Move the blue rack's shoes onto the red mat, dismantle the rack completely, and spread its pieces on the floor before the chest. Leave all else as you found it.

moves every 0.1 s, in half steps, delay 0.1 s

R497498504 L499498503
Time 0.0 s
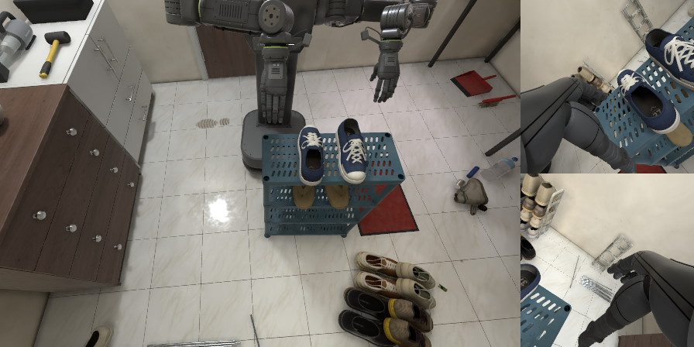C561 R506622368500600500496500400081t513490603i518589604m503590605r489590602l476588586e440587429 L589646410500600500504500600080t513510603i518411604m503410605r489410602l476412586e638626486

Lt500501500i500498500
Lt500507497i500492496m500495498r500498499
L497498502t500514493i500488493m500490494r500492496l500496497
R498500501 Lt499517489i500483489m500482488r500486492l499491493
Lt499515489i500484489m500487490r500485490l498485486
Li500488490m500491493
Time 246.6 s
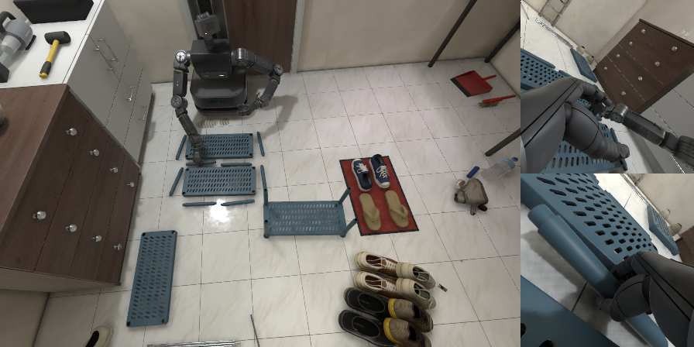C561 R373887485500600493503493400000t513533602i519547603m504543603r492537547l482535542e339815572 L448820560400502507507500600055t512495605i520427606m506427605r491466556l482467550e516815651

R500498500
hold
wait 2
Rt501519492
L498498501
hold
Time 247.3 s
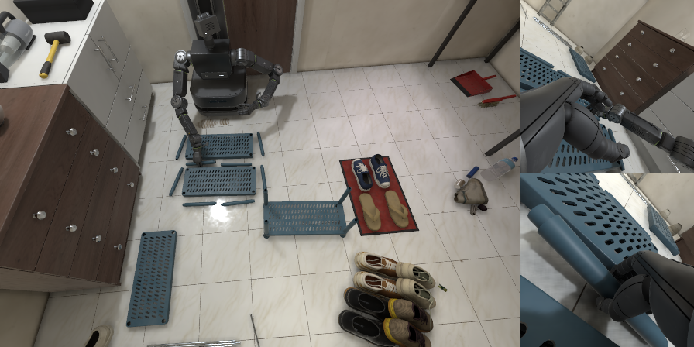C561 R373887485500600493503493400000t513533602i519547603m504543603r492537547l482535542e339815572 L449820561400501507507500600055t512495605i520427606m506427605r491466556l482467550e515816652

hold
L498500501
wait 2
Rt501514495i499491497m500495497
Rt500505498i500497499m500498499 L500498500
Rt500499500i500501500m500501500
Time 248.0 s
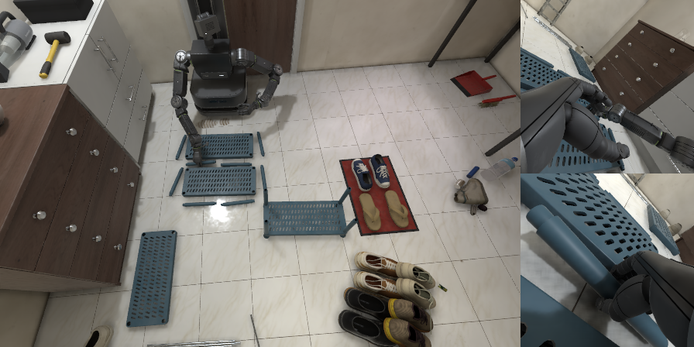C561 R373887485500600493503493400000t512533603i519547603m504543603r492537547l482535542e339815572 L448820561400501507507500600055t512495605i520427606m506427605r491466556l482467550e515816652

Rt500499500m500501500
Rt500499500i500502500m500502500
Rt500499500i500502500m500502500
Rt500495500i500507500m500508500r500499501l500500501
Rt501485501i500514501m500518501r500500503l501498502
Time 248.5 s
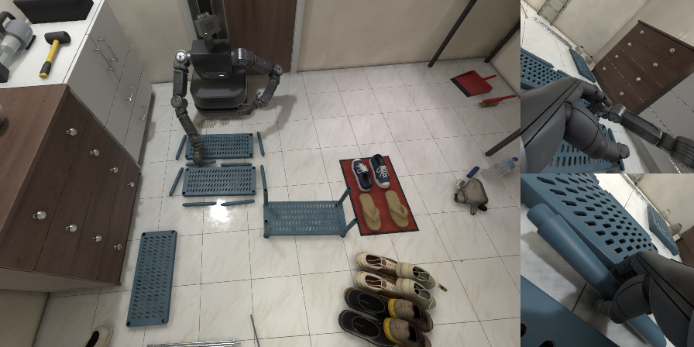C561 R373887485500600493503493400006t512529603i519550604m504546604r492537547l482535542e339815572 L448820561400501507507500600055t512495605i520427606m506427605r491466556l482467550e515816652

Rt501485501i500513501m501517501r500499504l500499504
Rr500498506l500499505
Ri501504501m501506501l500499504
R500498500r500499502l501499503
Rm501503500r500500502l501499502
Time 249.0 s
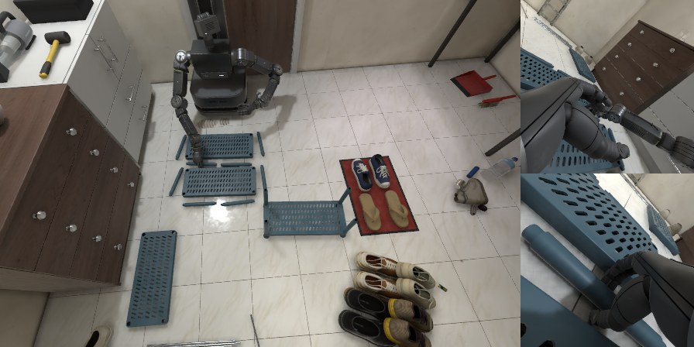C561 R373887485500600493503493400037t513514604i520564605m505564605r492534554l482533548e339815572 L448820561400501507507500600055t512495605i520427606m506427605r491466556l482467550e515816652

hold
R500496500l500500501
hold
R500496500r500499501
hold
R500494500
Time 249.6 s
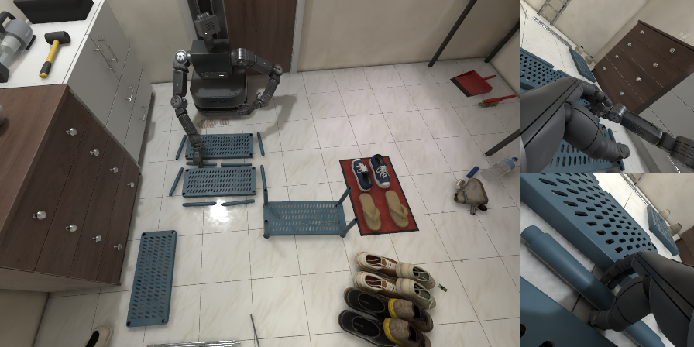C561 R373886485500600493503493400039t513514604i520565606m506566605r492534555l482532550e339815572 L448820561400501507507500600055t512495605i520427606m506427605r491466556l482467550e515816652

R500478500m500500501
R500458500502502499500
R499428498509506492500m499499500
R499404494517510486500e462458485
R497392490523512476500e467450477
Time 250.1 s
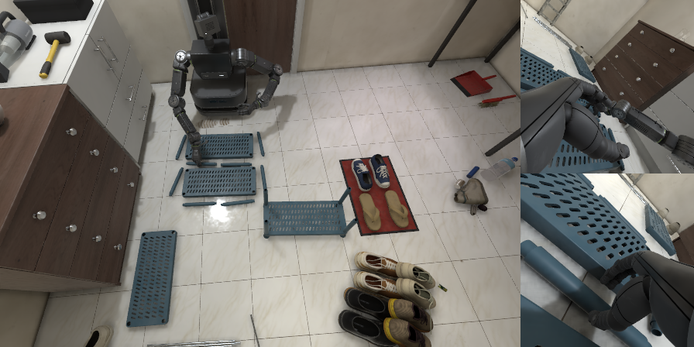C561 R373878484502600495501495400039t513514604i520565606m505566606r492533556l482533550e335813571 L448820561400501507507500600055t512495605i520427606m506427605r491466556l482467550e515816652

R497394486525514467500m500499500
R497400483524516461500
R495408482523516460500
R493416483519516457500
R491424484517516456500
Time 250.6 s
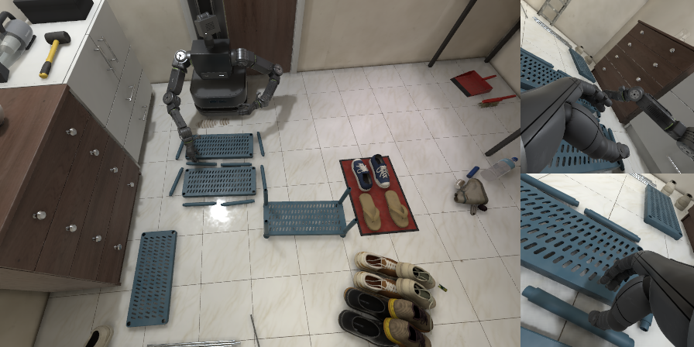C561 R373857482527596511491513401038t513514604i520565606m505564605r492533556l482533550e330804567 L448820561400501507507500600055t512495605i520427606m506427605r491466556l482467550e515816652

R489432488513516454500
R486438492510516456500
R484442495507516455500
R484448500506516453500
R479452507503518452500
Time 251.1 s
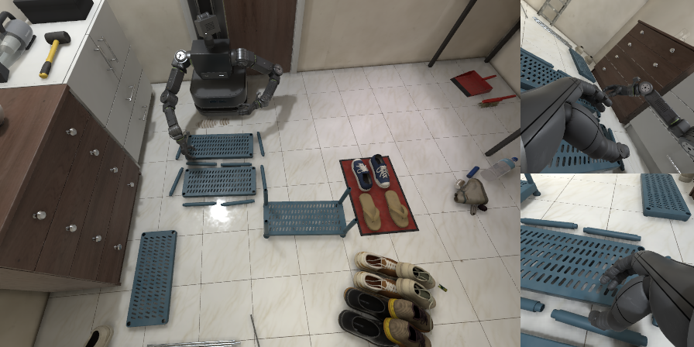C561 R371843480557581513486526404038t513514604i520565606m505564605r492533556l482533550e326801567 L448820561400501507507500600055t512495605i520427606m506427605r491466556l482467550e515816652

R478456514501518453500
R473458522500518454500e442524539
R472462527499516453500
R468464536497516454500
R465468547494514453500
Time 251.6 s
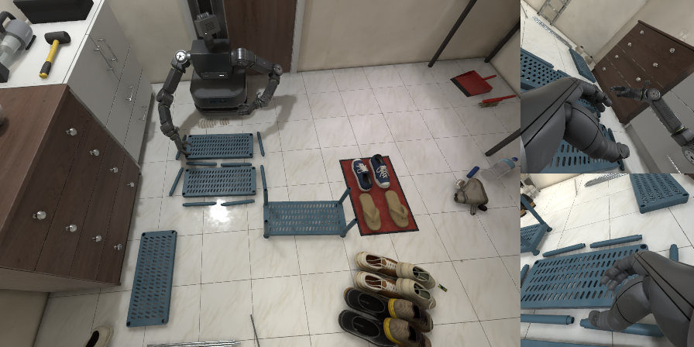C561 R367834483582556504483532407038t513514604i520565606m505564605r492533556l482533550e315806574 L448820561400501507507500600055t512495605i520427606m506427605r491466556l482467550e515816652

R460470559491514452500
R453472572490512453500
R448474587487512452500
R441476600486510455500
R437480613484506459500
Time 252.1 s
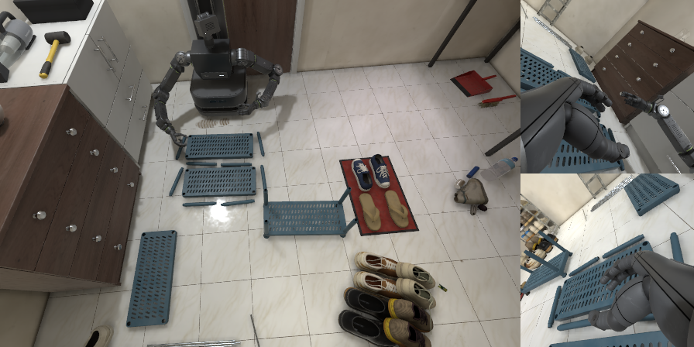C561 R358826497596526492484530406038t513514604i520565606m505564605r492533556l482533550e301815592 L448820561400501507507500600055t512495605i520427606m506427605r491466556l482467550e515816652

R435484621481502462500
R433486625481498470500
R433488627479496475500
R433490627479492482500
R434490628479490487500
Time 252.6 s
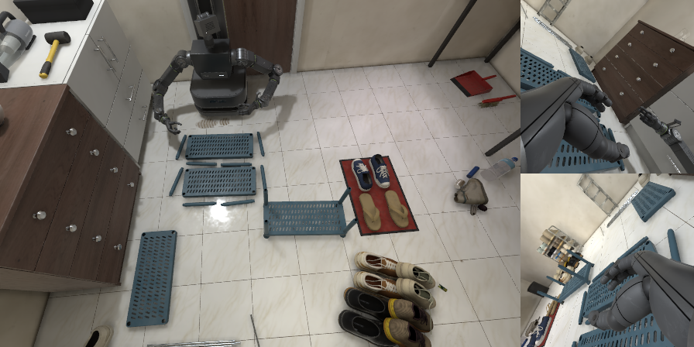C561 R344822522599502489489521403038t513514604i520565606m505564605r492533556l482533550e291821620 L448820561400501507507500600055t512495605i520427606m506427605r491466556l482467550e515816652

R434492628477488492500
R436492627477488497500e515512613
R436492627476486502500e517504603
R439492621476484507500e517498591
R458496588
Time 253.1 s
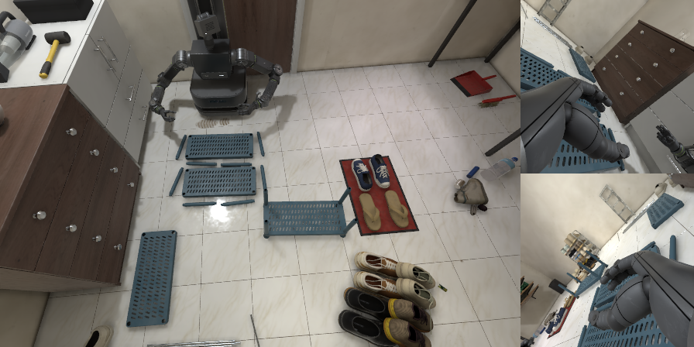C561 R332820546600497495495508400038t513514604i520565606m505564605r492533556l482533550e293825646 L448820561400501507507500600055t512495605i520427606m506427605r491466556l482467550e515816651

R478498547490492503500
hold
hold
hold
hold
hold
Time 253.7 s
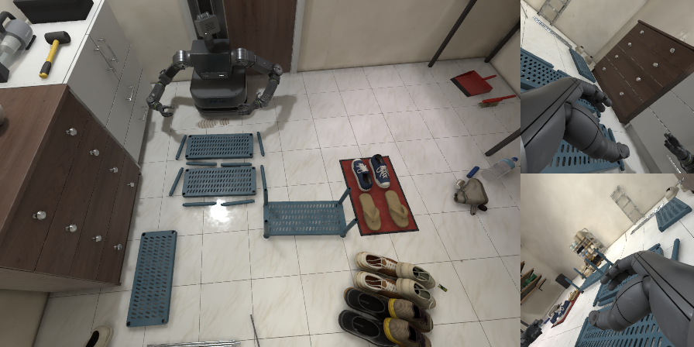C561 R327820557600500500500500400038t513514604i520565606m505564605r492533556l482533550e294824654 L448820561400501507507500600055t512495605i520427606m506427605r491466556l482467550e515816651

hold
B501504501
B503510502
B506518503
B509525504
B511532506
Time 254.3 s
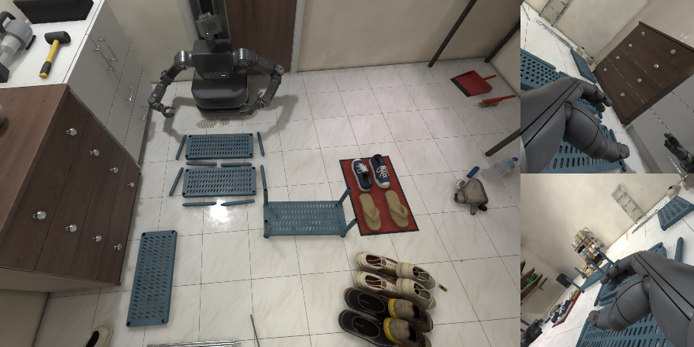C561 R330820556600500501501500400038t513514604i520565606m505564605r492533556l482533550e299824652 L452820560400501507507500600055t512495605i520427606m506427605r491466556l482467550e519816651

B512538507
B514544508
B516549508
R500500500 B518554509
B519558510
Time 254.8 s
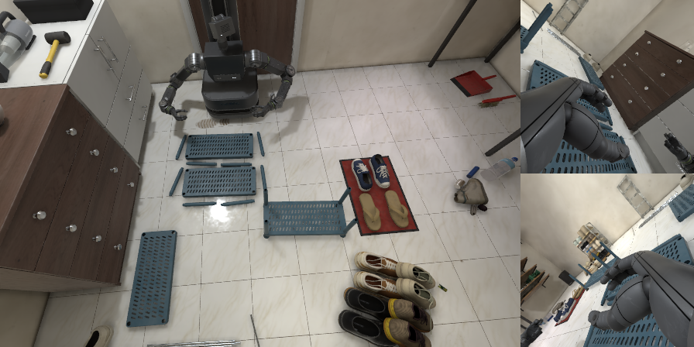C561 R356820547600500504504500400038t513514604i520565606m505564605r492533556l482533550e321824643 L478820555400501504504500600055t512495605i520427606m506427605r491466556l482467550e542816647

B520562511
B521564512
B522566512
B522567512
B521567512
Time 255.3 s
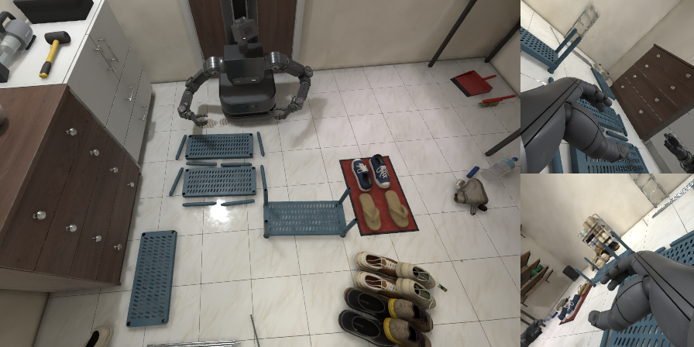C561 R395820535600500508508500400038t513514604i520565606m505564605r492533556l482533550e356824629 L517820548400501500500500600055t512495605i520427606m506427605r491466556l482467550e577816643

B521566512
B521564511
B520562511
B519559510
B518555510
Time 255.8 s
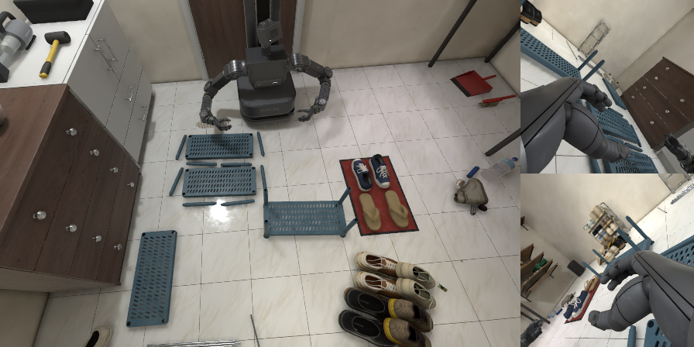C561 R433820526599500512512500401038t513514604i520565606m505564605r492533556l482533550e394824616 L554820543400501496496500600055t512495605i520427606m506427605r491466556l482467550e613816641

B517550509
B515545508
B513539507
B511533506
B509526504
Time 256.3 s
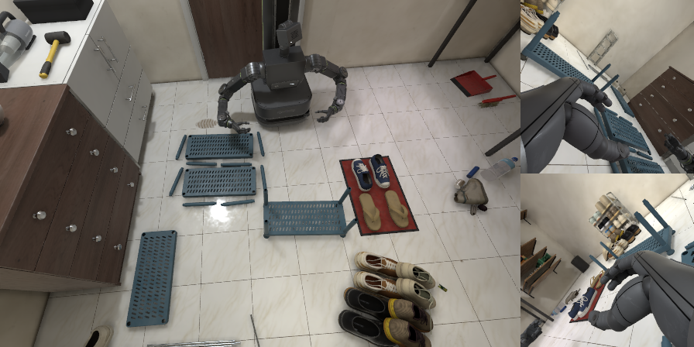C561 R468820518599500516516500401038t513514604i520565606m505564605r492533556l482533550e422824608 L588820540400501492492500600055t512495605i520427606m506427605r491466556l482467550e641816640

B506519503
B504512502
hold
B505501499
B513500497
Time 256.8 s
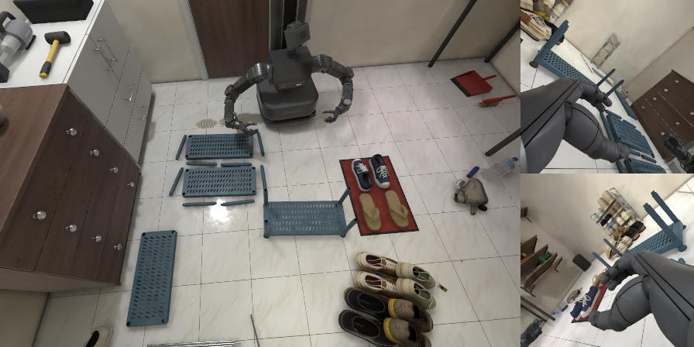C561 R479820516599500517517500401038t513514604i520565606m505564605r492533556l482533550e432824606 L599820539400501491491500600055t512495605i520427606m506427605r491466556l482467550e650816639

R500500500 B523500495
B531501493
B539501491
B547501489
B554501488
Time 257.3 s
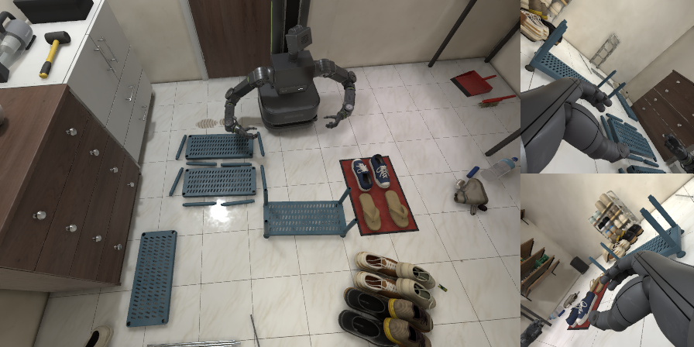C561 R479820504599500515515500401038t513514604i520565606m505564605r492533556l482533550e434824595 L600820524400501493493500600055t512495605i520427606m506427605r491466556l482467550e653816623

B559501486
B563501485
B566502485
B568502485
B568501484
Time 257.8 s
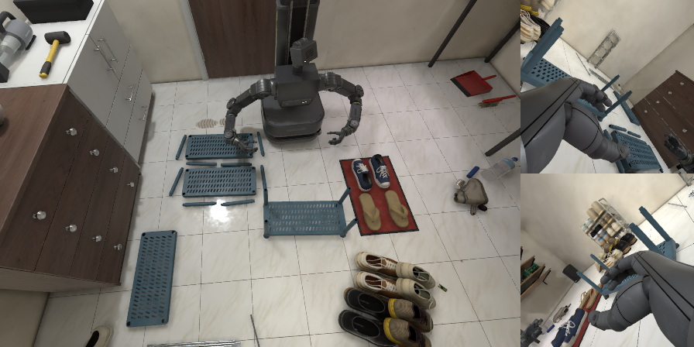C561 R479820475600500509509500400038t513514604i520565606m505564605r492533556l482533550e439824568 L600820489400501499499500600055t512495605i520427606m506427605r491466556l482467550e659816585

B567501484
B565501485
B561501487
B555501488
B549501488
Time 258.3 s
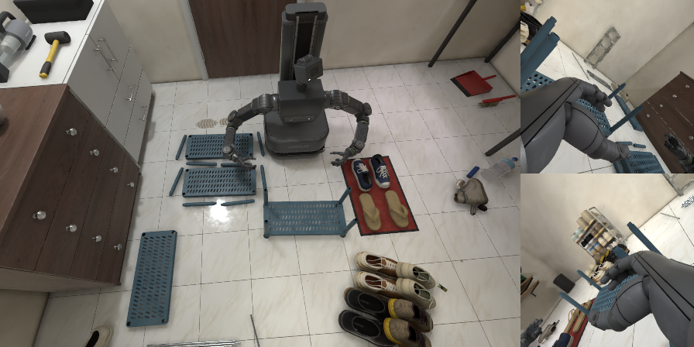C561 R478820442600500504504500400038t513514604i520565606m505564605r492533556l482533550e443824538 L599820449400501504504500600055t512495605i520427606m506427605r491466556l482467550e663816542

B543501490
B535501492
B526501494
B517501496
B508500498
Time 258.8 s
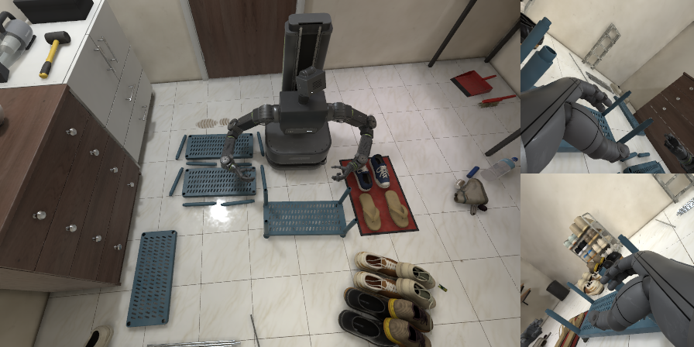C561 R476820423600500500500500400038t513514604i520565606m505564605r492533556l482533550e444824520 L598820426400501508508500600055t512495605i520427606m506427605r491466556l482467550e665816516

hold
hold
hold
hold
R505518460501506497500t500496501i500505500m500505500 L529522498502500495500
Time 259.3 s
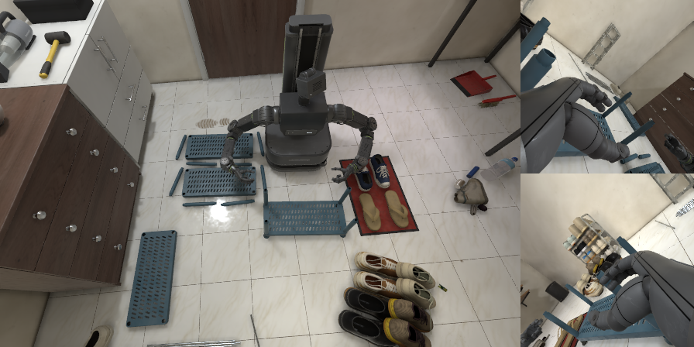C561 R475820421600500500500500400038t513514604i520565606m505564605r492533556l482533550e444824518 L597820424400501508508500600055t512495605i520427606m506427605r491466556l482467550e665816514

R510536419502512495500t500492501i500508500m500509500 L559546495502498487500
R514550389502516495500t500492500 L580562492503498485500
R516554381503518496500 L585568489503498485500
R515556379503518496500 L584568483502496487500e499504489
R516556377503520498500 L584568474500494488500e497510479
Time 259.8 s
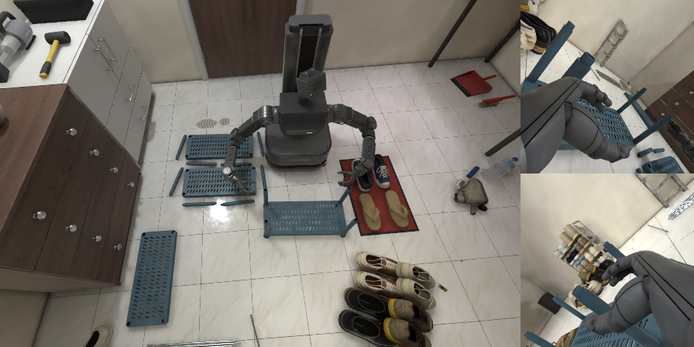C561 R477828403600496491491501400054t513506604i520572606m505573605r492533556l482533550e447830505 L610831422401509507507498600055t512495605i520427606m506427605r491466556l482467550e665816515

R516556377502520499500 L581568464500492491500e493518467
R516556377502522499500 L574566452500490496500
R517556378503522501500 L562560438500488500500
R518556377502522503500 L547554425498486505500
R521556378502524503500 L523542423496484514500
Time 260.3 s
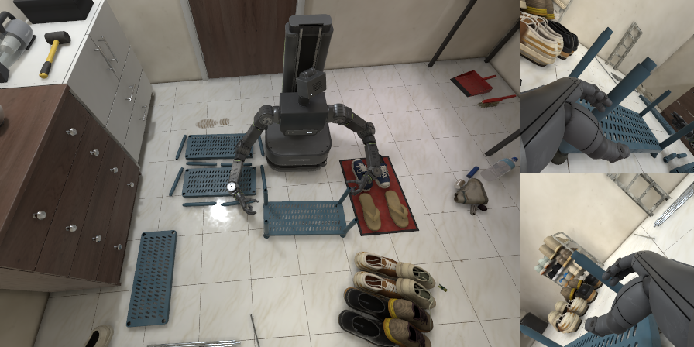C561 R480840377597494478478502402055t513505604i520573606m505573605r492533556l482533550e457836483 L626845412401512501501498600055t512495605i520427606m506427605r491466556l482467550e662821507

R527552381501524506500 L497530429494484522500
R544540399500522509500 L465516451495488519500
R562526422500516512500 L443506472
R575514442e545496458 L430500486
R577506457500506504500e539498471 L430498493e487512505
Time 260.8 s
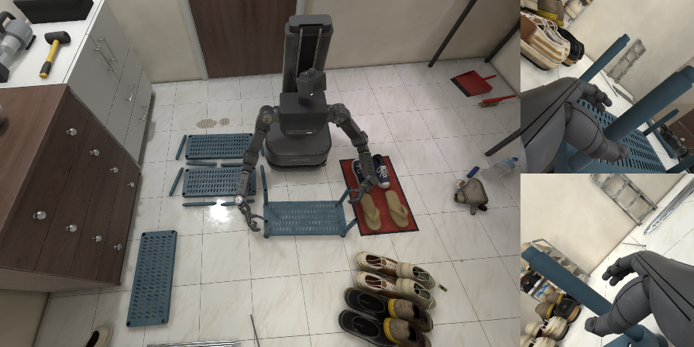C561 R489849355594498465465500406055t513505604i520573606m505573605r492533556l482533550e470835463 L622850400400500493493500600055t512495605i520427606m506427605r491466556l482467550e653831497

R556500473 L450498496
hold
hold
hold
hold
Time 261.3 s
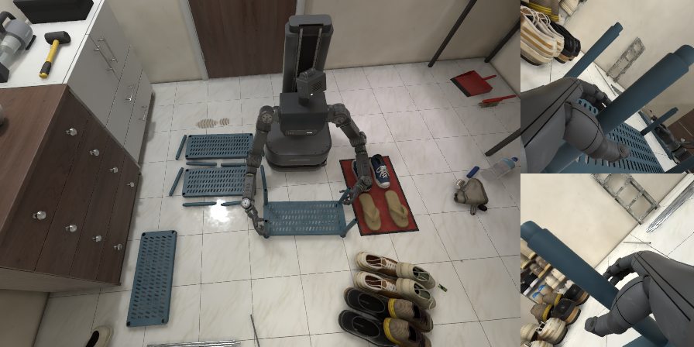C561 R497850350593500463463500407055t513505604i520573606m505573605r492533556l482533550e476834459 L615850400400500492492500600055t512495605i520427606m506427605r491466555l482467550e651832497

Rt500505500i500498500m500497500 Lt500498500i500502500m500503500
Rt500507500i500496500m500495500 Lt500496500i500504500m500505500
Ri500496500m500495500
Rt500506500i500495500m500495500 Lt500496500i500504500m500505500
Rt500504500i500495500m500495500 Lt500497500i500504500m500505500
Rt500504500i500495500m500495500 Lt500496500i500504500m500505500
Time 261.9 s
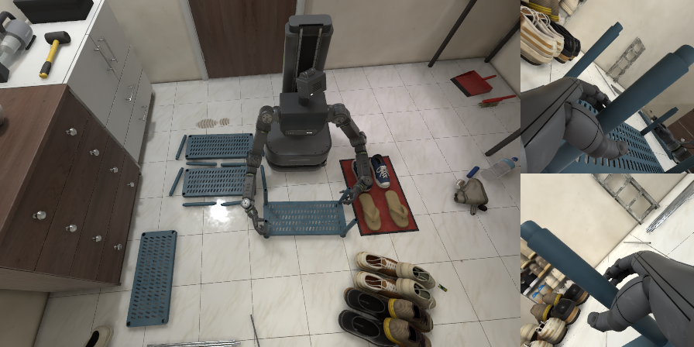C561 R497850350593500463463500407042t513513604i520568606m505567605r492533556l482533550e476834459 L615850400400500492492500600046t512491605i520431606m506432605r491466555l482467550e651832497

Rt500503500i500495500m500495500 Lt500496500i500505500m500505500
Rt500504500i500494500m500495500 Lt500496500i500505500m500505500
Ri500494500m500495500 Lt500496500i500506500m500505500
Rt500504500i500494500m500495500 Lt500496500i500506500m500505500
Rt500504500i500494500m500495500 Lt500495500i500506500m500505500
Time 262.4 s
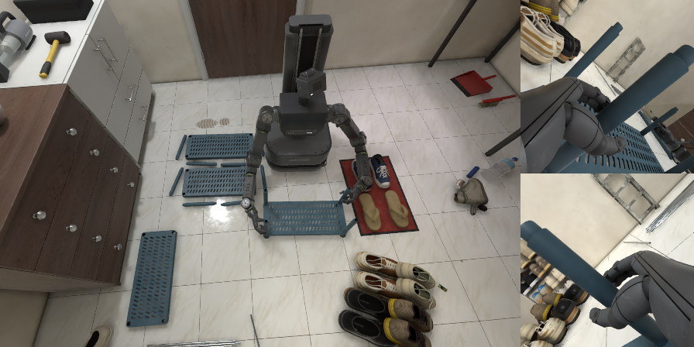C561 R497850350593500463463500407029t513518604i520559606m505560605r492533556l482533550e476834459 L615850400400500492492500600033t512485605i520439606m506440605r491466555l482467550e651832497

Ri500494500m500495500 Lt500495500i500506500m500505500
Rt500504500i500494500m500495500 Lt500495500i500506500m500505500
Rt500504500i500494500m500495500 Lt500495500i500506500m500505500
Rt500504500i500494500m500495500 Lt500494500i500506500m500505500
Rt500504500i499499499m500495500 Lt500494500i500506500m500505500
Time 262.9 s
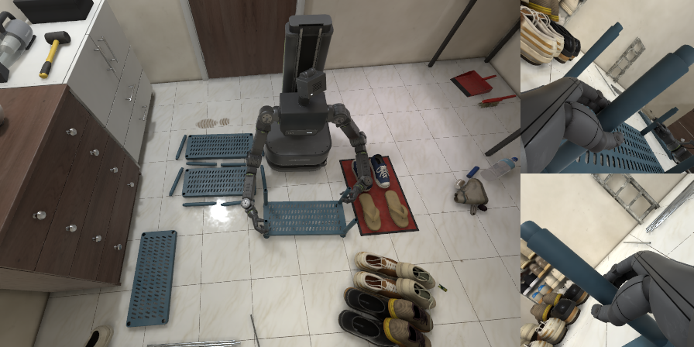C561 R497850350593500463463500407017t513523604i521552606m505552605r492533556l482533550e476834459 L615850400400500492492500600018t513479605i520448606m506447605r491466555l482467550e651832497

Rt500504500m500495500 Lt500494500i500507500m500505500
Rt500499500m500494500 Li500502500m500505500
Rm500496500 Lt500499500m500505500
Rt501514496i499493498m500494496r500501499 Lt500499499i499501498m500506499
Rt503528489i498486495m499488492r500500497l500500498 Lt501488497i499509498m499504498
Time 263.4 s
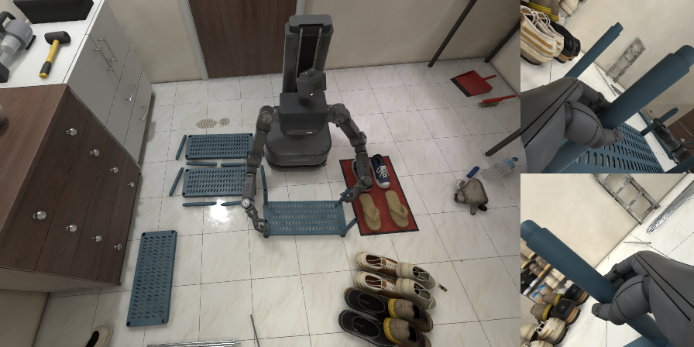C561 R497850350593500463463500407013t513524605i520551605m505547606r492533556l482533550e476834459 L615850400400500492492500600012t512476605i521450607m506453606r491466556l482467550e651832497

Rt504537481i497482492m499484488l501500498 Lt503473490i497515495m499509494r500500498l500500498
Rt504534482m499484490r500500498 Lt505463481i496521491m498514490l501500498
Rt504532483r500500498l501501498 Lt505462479i495522489m498516489r500500498
R498496501i501484493r500500498 L503496501m498515491r500500498l501500498
R496480500m500486492r500500498l500500498 L503480501t505465481r500500498
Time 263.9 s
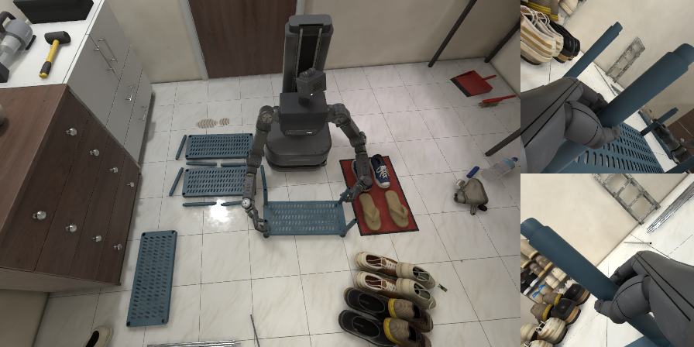C561 R498850350593500463463500407004t512529603i515547604m504544604r492535552l483533547e476835459 L614850400400500492492500600004t513472604i519454605m506456604r491465553l482467548e651832497

R496460500r500500498l500500498 L503458501i496519491r500500498l500500498
R495432498 L503434501
R494416501i497486494r500501498l500500498 L502418503i496520491r500500498l500500498
R488396502 L496398505
R480380505 L488380507e551446513
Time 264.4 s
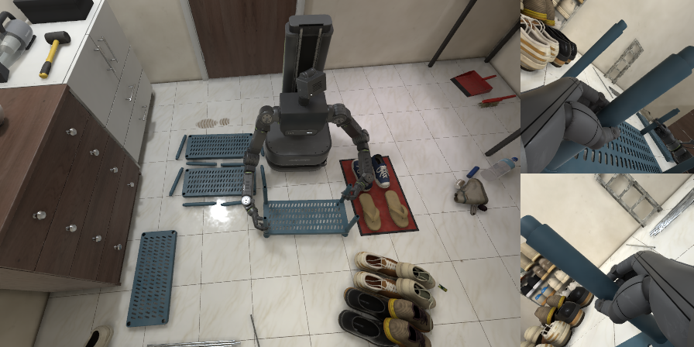C561 R498841350593500463463500407003t513530603i520547604m504544604r492536549l482533545e471834461 L614841400400501492492500600004t512471604i521453605m505456604r491465551l482467546e655829499

R473368508t504530484i499484493r500500498l500501499 L483370510i495521490r500499498l500499498e556436510
R471370509 L481372511e555434504
R477406508 L486408508e538452502
L494450506
hold
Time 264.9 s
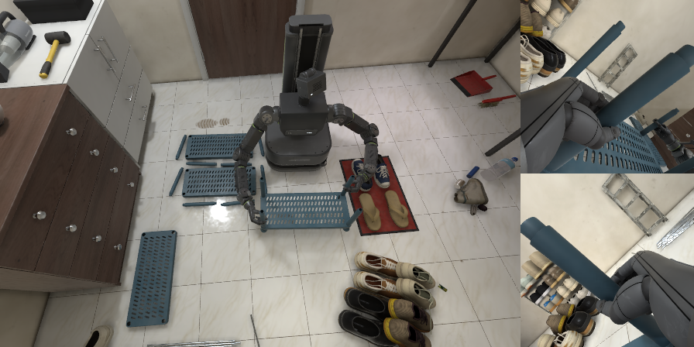C561 R494816352593500463463500407002t510530603i514547603m504543604r492537547l482534543e456826463 L610816401400501492492500600003t512471604i520453605m505457604r492464548l482466543e665817501

hold
R496492500500500500500i502484493m500488493l500501500 L505494502498500501500
hold
hold
Ri497486494m499488492
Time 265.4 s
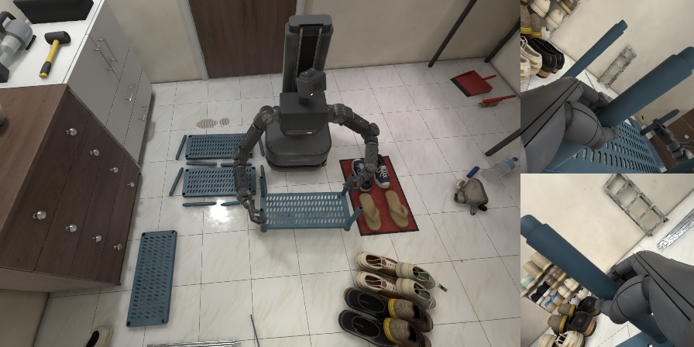C561 R494815352593500463463500407002t512530603i521546604m506544604r492536547l482535543e455825463 L610815401400500492492500600003t511471604i521453605m505457604r491464548l482466543e666816501

hold
hold
hold
hold
B504501498
B516504492
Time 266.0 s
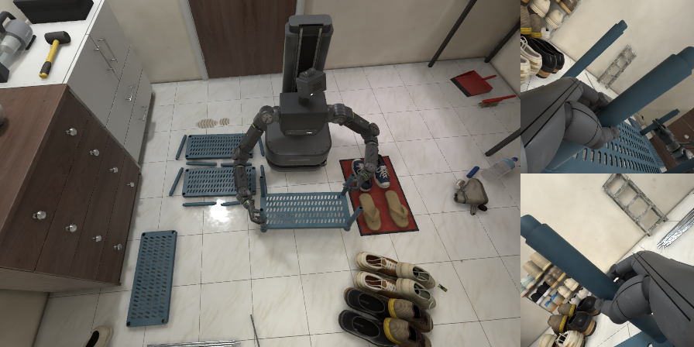C561 R494815352593500463463500407002t513530603i521546604m504544604r492536547l482535543e454825463 L610815401400500492492500600003t511471604i521453605m505457604r491464548l482466543e666816501

R495498498 B531508484
L503500498 B542511478
B545512476
B540511478
Ri496485493m500489493 B529508484
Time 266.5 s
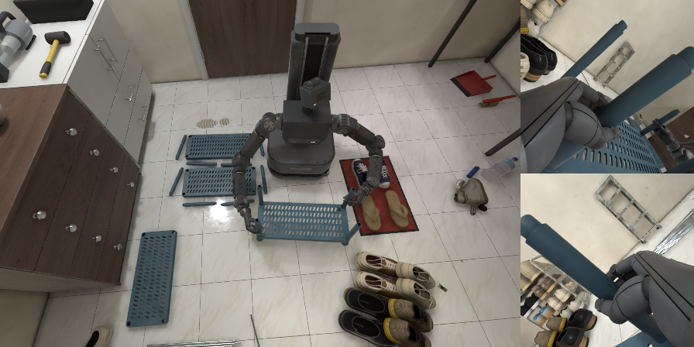C561 R487816337590500457457501410002t513530603i521546604m504544604r492536547l482535543e456825452 L606815378400500499499500600003t511471604i521453605m505457604r491464548l482466543e669817477

B514504493
L504494503
B500500500
B502501498
B504501498
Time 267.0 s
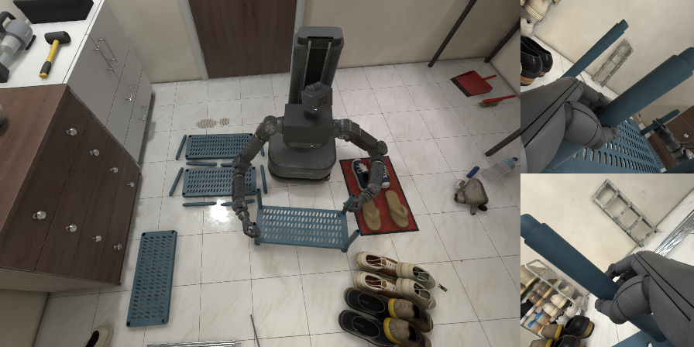C561 R485815333589500455455501411002t513530603i523546604m504543604r492536547l482535543e456825447 L605815371400500501501501600003t511471604i521453605m505457604r491463548l482466543e670816465

B505501498
B506502497
Rt505531483i493485492 B506502496
B507502496
B508502496
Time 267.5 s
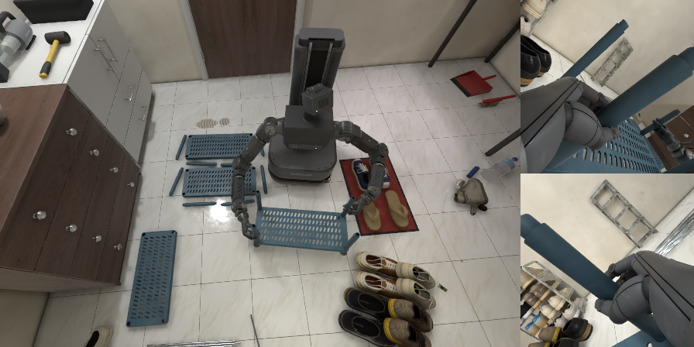C561 R484815331589500454454501411002t513530603i523546603m504543604r492536547l482535543e456825445 L604815368400500502502500600003t511471604i521453605m505457604r491463548l482466543e670817461

B509503495
B510503495
B510503495
B510503495
Lt508465481r500500499l500499499 B510503495
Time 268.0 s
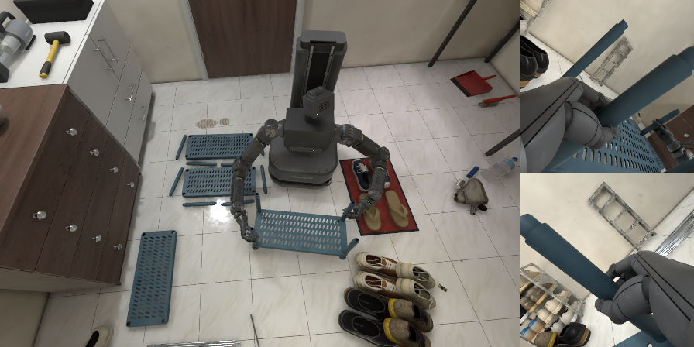C561 R482816327588501453453501412002t513530603i522546603m504543604r492536547l482535543e456825442 L603815362400500504504500600003t511471604i521453605m505457604r491463548l482466543e671816454

Rt505530484i494484492m500489494 B510503495
B510502495
B509502495
Rm498491495 B509503495
B509503495
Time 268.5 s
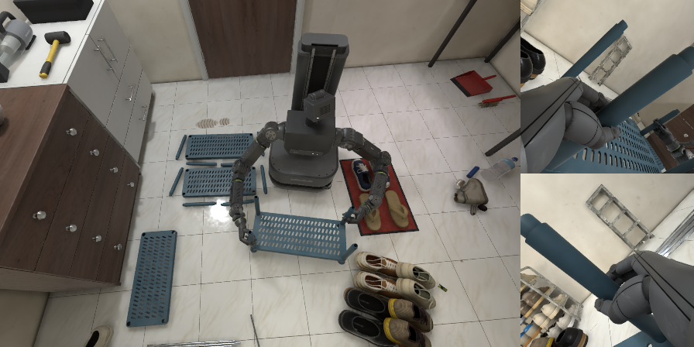C561 R480816323587501451451500413002t513530603i521546603m507543604r492536547l482535543e456825438 L601815355400500506506500600003t512471604i521453605m505457604r491463548l482465542e671817446

B508502496
B507502496
B506502497
B505502497
B504501497
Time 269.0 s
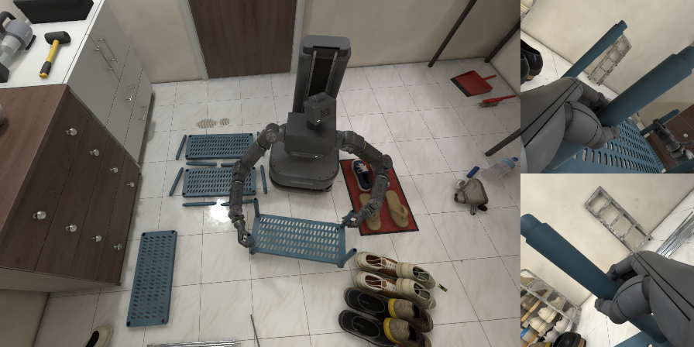C561 R478815320586501450450500414002t513530603i521546603m506543604r492536547l482535543e457825436 L600815350400500507507500600003t512471604i521453605m505457604r491463547l482465542e671817440

B504501498
hold
hold
Rt506530483i495483491 B501500500
B501500499
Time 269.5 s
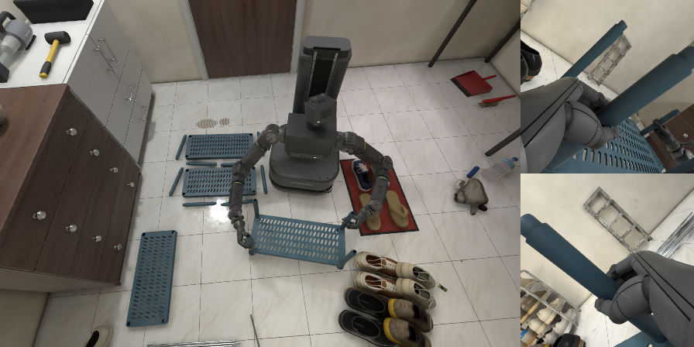C561 R478815319586501449449500414002t513530603i521546603m506543604r492536547l482535543e457825435 L600815349400500508508500600003t512471604i521453605m505457604r491463547l482465542e671817438

B502500499
B503501498
B504501498
B504501498
Li494522489 B504501498
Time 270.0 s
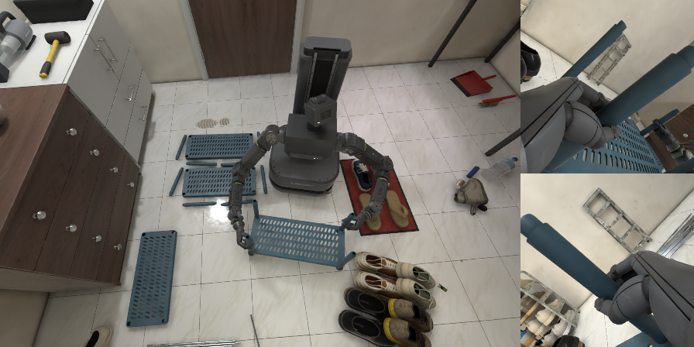C561 R477815317586501449449500414002t514530602i520546603m506543604r492537547l482535543e457825434 L599815347400500508508500600003t512471604i521453605m505457604r491463547l482465542e671817436

B504502498
B505502497
B505501497
B504501498
B503501499
